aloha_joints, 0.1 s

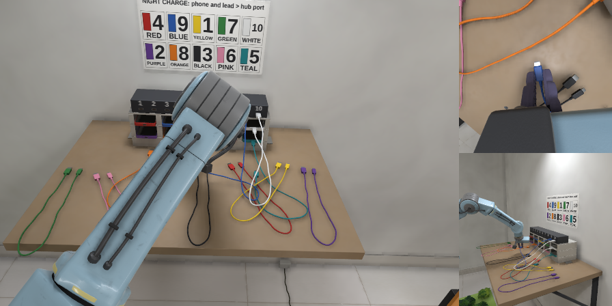R joints 15 58 38 81 -19 48 -85, 676 149 58, 6 47 -88, 99 -13 0, 11. Torso joints 537. Camera 15 -242 609, 78 27 -56, 36 -93 5
[0.268, 1.008, 0.665, 1.411, -0.330, 0.833, -1.489, 0.16, 0.537]

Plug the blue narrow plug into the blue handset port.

[0.278, 0.976, 0.667, 1.408, -0.320, 0.860, -1.474, 0.00, 0.536]
